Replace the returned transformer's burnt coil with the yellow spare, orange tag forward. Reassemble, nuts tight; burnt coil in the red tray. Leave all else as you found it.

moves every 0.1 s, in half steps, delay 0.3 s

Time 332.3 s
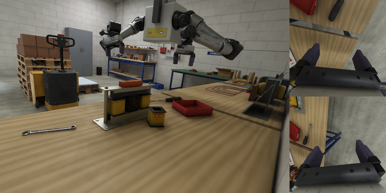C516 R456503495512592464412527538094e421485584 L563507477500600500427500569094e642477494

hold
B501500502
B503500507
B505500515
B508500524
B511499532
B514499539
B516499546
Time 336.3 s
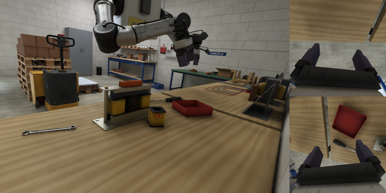C516 R557503433538592505445527421094e463485416 L595507535500600500419500442094e593477615

R488500493510536503460
R479500488518562505460
R471502482522584508500
R467502480522598508500e490534525
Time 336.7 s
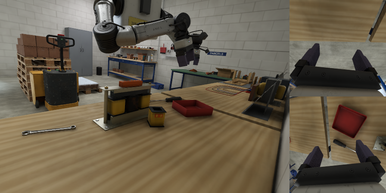C516 R557503433538593505445527421094e463485416 L595507535500600500419500442094e593477615

R467502480522604506500e492538531
R467502482522604502500e494538534
R467500480520604499500e490532529
R467500480520604495460e483514509
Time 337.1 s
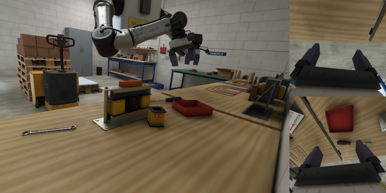C516 R551503429534594497410532470094e460490420 L595507535500600500419500442094e593477615

R467500480523606494460e475498490
R466502477523606490460e469490482
R465500479523604488468e467488482
R467502480525604486500e467488482
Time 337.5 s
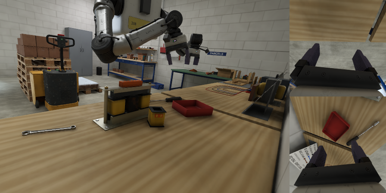C516 R545503425529595488416531544067e458496425 L595507535500600500419500442094e593477615

R467500480527606486500e469492488
R467500480527606484500e469494490
R467500482527604484500e467492490
R465502481527604482500e465494491
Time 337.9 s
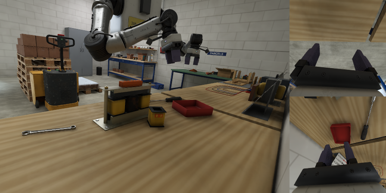C516 R537504421526595483473524593031e451494421 L595507535500600500419500442094e593477615

R467500482527604482500e468498498
R467502482525606482500e468502500
R467502482525606482500e468496498
R467500480523604482500e468494496
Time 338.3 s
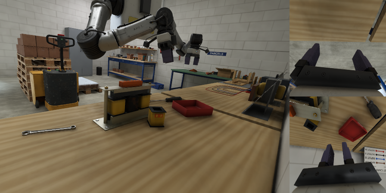C516 R530503417525595483547504588026e444493419 L595507535500600500419500442094e593477615

R467500480521604481500e472502502
R467502482521602481500e472502502
R469502484519596483500e475504506
R477500484513574487500e480496501
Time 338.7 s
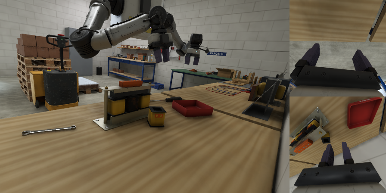C516 R524504413524595481594483530026e438492419 L595507535500600500419500442094e593477615

R485500491509550491500e486494497
R492500495504526494500e492496497
hold
hold
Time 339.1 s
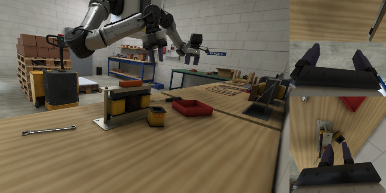C516 R517504409522595478589472465026e432493420 L595507535500600500419500442094e593477615

hold
hold
R498510500506512502500
R496522498514528503500e502500500
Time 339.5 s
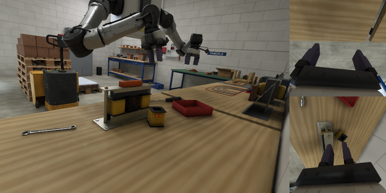C516 R516504409522595478584470454026e431492419 L595507535500600500419500442094e593477615

R490544497524554506500e497490490
R484558495529574508500e502500498
R484566497531584512500e515524519
R488566501531582514500e524534532
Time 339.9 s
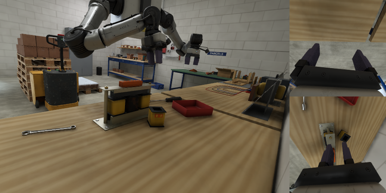C516 R516507409517597482577475441026e432493420 L595507535500600500419500442094e593477615

R492552499519556511500
R494536500509528509500
R498518500502510504500
hold
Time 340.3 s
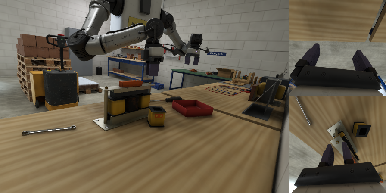C516 R513521408502600498533497406026e434496422 L595507535500600500419500442094e593477615

hold
hold
hold
R500510500
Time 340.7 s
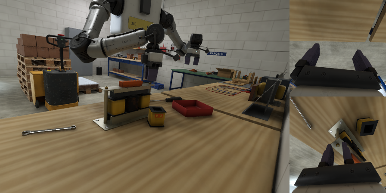C516 R513524408500600500526500403026e435498424 L595507535500600500419500442094e593477615

R500518498
R500522500
R500516500502500498474
hold
R500502500500500500500
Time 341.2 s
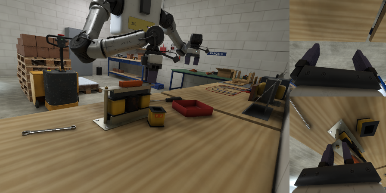C516 R513526408500600499526499403026e435498425 L595507535500600500419500442094e593477615

hold
hold
hold
R500500500500492500500
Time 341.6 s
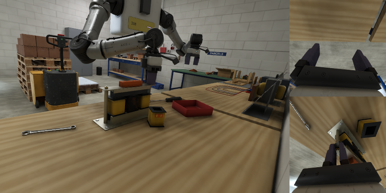C516 R513528408500600500526500403010e435499426 L595507535500600500419500442094e593477615

R502500500500454500500
R502500500500412500500
R502500500500390500500
R502500500500386500500e488460465
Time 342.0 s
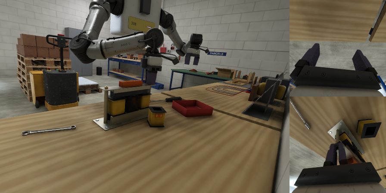C516 R513528408500600500531500405009e435499425 L595507535500600500419500442094e593477615

R502500500500388500500
R500500500500386500500
R502500500500386500500
R502500500500386500500
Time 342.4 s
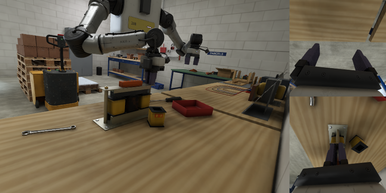C516 R513528408500600500589500454009e433492419 L594507535500600500419500442094e593477615

R502500500500386500500
R502500500500386500500
R500500500500386500500
R500500500500386500500e500466478
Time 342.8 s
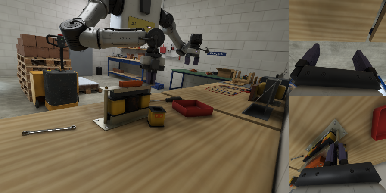C516 R513528408500600500594500534009e431485414 L594507535500600500419500442094e593477615

R500500500500386500500
R502500500500386500500
R502500500500386500500
R500500500500386500500
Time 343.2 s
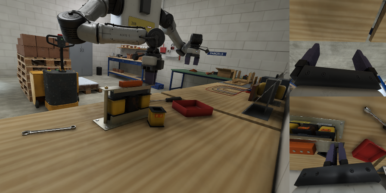C516 R513528408500600500549500587009e431479410 L595507535500600500419500442094e593477615

R500500498500386500500
R500500498500386500500
R500500498500386500500
R502500498500386500500
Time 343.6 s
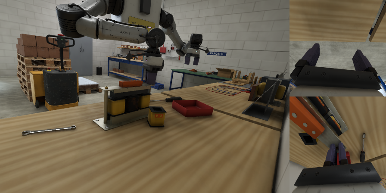C516 R513528408500600500459500591009e431474407 L595507535500600500419500442094e593477615

R502500498500386500500e505472486
R500500498500384500500
R500500498500386500500
R500500498498386498500
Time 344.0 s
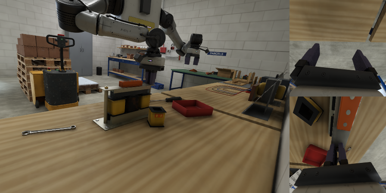C516 R513528408500600500405500532009e432469404 L594507535500600500419500442094e593477615

R502500498500386498500
R502500498500394500500
R502500498500432500500
R500500498498472500500
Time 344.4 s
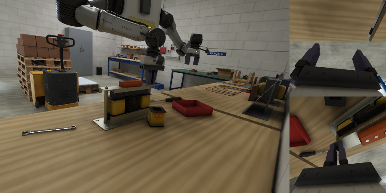C516 R513528408500600500408500461009e433464402 L595507535500600500419500442094e593477615

hold
hold
R502500498500502500510
R502500498500502500508
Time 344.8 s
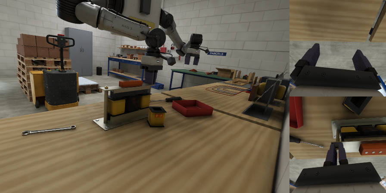C516 R513528408500600500439500421009e434462401 L595507535500600500419500442094e593477615

hold
hold
R500500500
hold
R500500502500508500500
